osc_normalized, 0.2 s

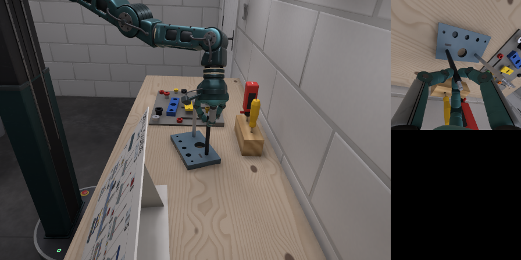R 590 -277 157, 0 29 -96, -2 96 29, 9, tips 0 -13 152, 11 7 152, -10 6 152. Base. Camera 499 -1008 547, 6 86 -51, 100 -4 4

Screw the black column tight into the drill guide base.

[-0.005, 0.004, -0.001, 0.001, 0.002, -0.707, 1.00, 0.000, 0.013, -0.012, -0.014, -0.013, -0.019, 0.012, -0.006, -0.019, 0.000, 0.000, 0.000]
